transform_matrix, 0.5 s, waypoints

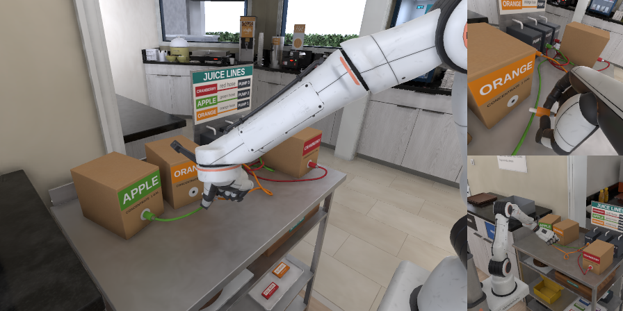R 649 98 50, 40 5 -91, 20 -98 3, 3, tips 22 50 154, 26 83 156, 9 64 89, -14 60 80, -31 59 72. Base. Camera 172 521 504, 62 -66 -44, -72 -69 2
matrix: 0.894 0.203 0.400 0.649 0.199 -0.979 0.053 0.098 0.402 0.032 -0.915 0.050; gripper: 0.003; thumb: 0.022 0.050 0.154; index: 0.026 0.083 0.156; middle: 0.009 0.064 0.089; ring: -0.014 0.060 0.080; little: -0.031 0.059 0.072
base: 0.000 0.000 0.000

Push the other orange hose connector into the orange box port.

matrix: 0.903 -0.125 0.411 0.674 -0.115 -0.992 -0.047 0.112 0.414 -0.005 -0.910 0.026; gripper: 0.000; thumb: 0.027 0.073 0.143; index: 0.030 0.060 0.143; ring: -0.015 0.060 0.079
